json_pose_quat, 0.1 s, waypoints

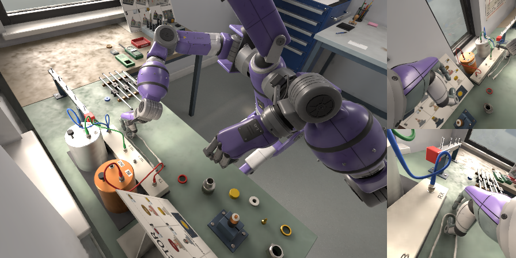R 613 -150 -4, 19 5 -98, 26 -97 0, 13, tips 17 27 106, 17 67 107, 6 44 74, -10 40 66. L 474 289 317, -2 -14 -99, -99 14 0, 13, tips 17 -27 106, 17 -67 107, 7 -44 74, -10 -40 66. Base. Camera 713 503 720, -38 -57 -73, -88 45 11
{"right": {"position": [0.613, -0.150, -0.004], "rotation": [0.013, -0.986, -0.130, -0.100], "gripper": 0.013, "thumb": [0.017, 0.027, 0.106], "index": [0.017, 0.067, 0.107], "middle": [0.006, 0.044, 0.074], "ring": [-0.010, 0.040, 0.066]}, "left": {"position": [0.474, 0.289, 0.317], "rotation": [0.051, 0.654, -0.753, 0.046], "gripper": 0.013, "thumb": [0.017, -0.027, 0.106], "index": [0.017, -0.067, 0.107], "middle": [0.007, -0.044, 0.074], "ring": [-0.010, -0.040, 0.066]}, "base": [0.000, 0.000, 0.000]}

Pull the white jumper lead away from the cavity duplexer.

{"right": {"position": [0.613, -0.150, -0.006], "gripper": 0.005, "thumb": [0.018, 0.033, 0.104], "index": [0.018, 0.060, 0.105], "middle": [0.006, 0.044, 0.071], "ring": [-0.010, 0.040, 0.063]}, "left": {"position": [0.475, 0.290, 0.316], "rotation": [0.056, 0.657, -0.750, 0.048], "ring": [-0.010, -0.040, 0.065]}}
